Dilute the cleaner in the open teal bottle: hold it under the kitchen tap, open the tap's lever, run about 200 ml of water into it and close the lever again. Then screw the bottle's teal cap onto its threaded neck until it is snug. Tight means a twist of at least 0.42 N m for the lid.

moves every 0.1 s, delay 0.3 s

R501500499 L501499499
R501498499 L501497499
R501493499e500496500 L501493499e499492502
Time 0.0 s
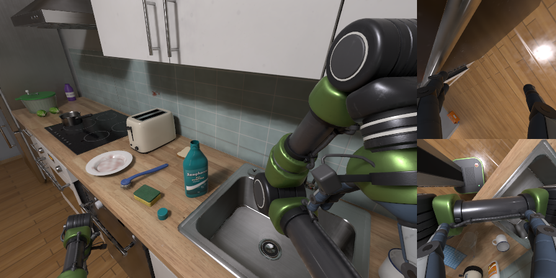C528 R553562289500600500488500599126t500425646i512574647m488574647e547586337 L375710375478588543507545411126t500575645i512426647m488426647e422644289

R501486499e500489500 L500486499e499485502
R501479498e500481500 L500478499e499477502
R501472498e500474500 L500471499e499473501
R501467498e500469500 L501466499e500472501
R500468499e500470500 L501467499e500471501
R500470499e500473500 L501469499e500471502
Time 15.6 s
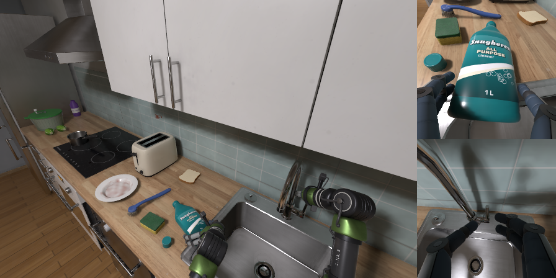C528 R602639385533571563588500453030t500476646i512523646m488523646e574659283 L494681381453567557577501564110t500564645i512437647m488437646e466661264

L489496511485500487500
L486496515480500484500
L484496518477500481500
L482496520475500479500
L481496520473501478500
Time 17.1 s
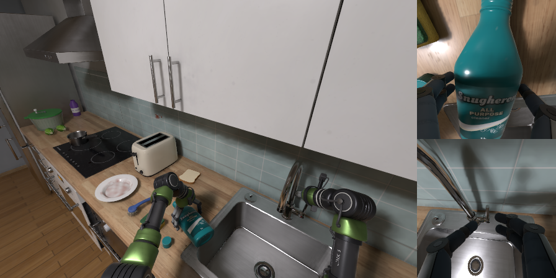C528 R602639384533571563588500453030t500476646i512523646m488523646e574659283 L480681397510599487578501563110t500564645i512437647m488437646e454629307

L499499498500499499500
hold
hold
L499499498500500500500
Lt500494500i500505500m500506500
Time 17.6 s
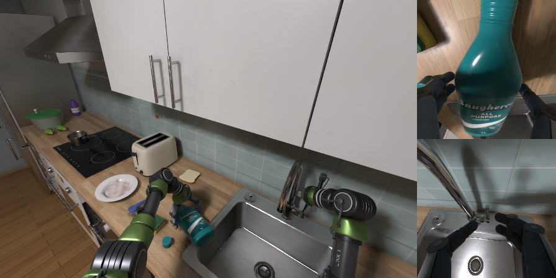C528 R602639384533571563588500453030t500476646i512523646m488523646e574659283 L479682399517596479578500563110t500564645i512437647m488437646e452620313

hold
Lt500494500i500505500m500506500
Lt500494500i500505500m500506500
Lt500494500i500505500m500506500
Lt500494500i500505500m500506500
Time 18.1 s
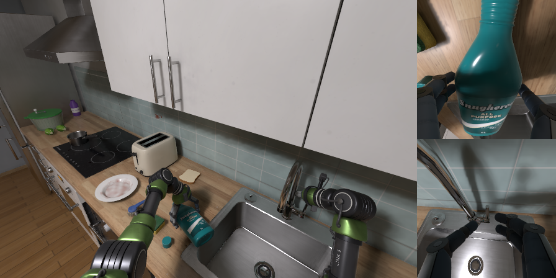C528 R602639384533571563588500453030t500476646i512523646m488523646e574659283 L479682399517596479578500563103t500561645i512440647m488441646e452620313

Lt500499500i500505500m500501500
Lt500493501m500505501
Lt500483501i500511501m500513501
Lt500473500i500517501m500520501
Lt500472499i500520501m500521501
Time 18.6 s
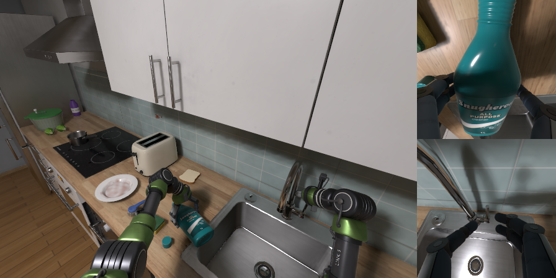C528 R602639384533571563588500453030t500476646i512523646m488523646e574659283 L479682399517596479578500563094t500557645i512445646m488445646e452620313

Li500521500m500523500
hold
hold
Rt500503499i500499500m500499500 L500489498
Rt500506498i500496499m500496499 L503480498502501500500
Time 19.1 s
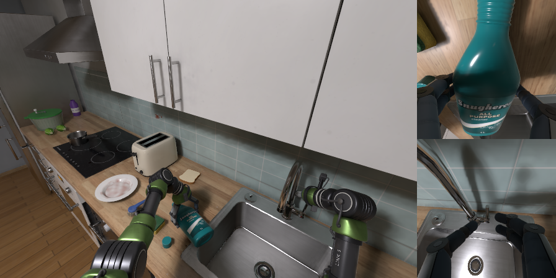C528 R602639384533571563588500453030t500476646i512523646m488523646e574659283 L479682399517596479578500563091t500554645i512446647m488445646e452620313

Rt500502499i500499500m500499500 L514470498506504500500
Rt500504499i500497499m500497499 L527467495511507499500
Rt500498501i500500501m500500501 L542469492517511499500
L552472488522514499500
L556476485525515499500
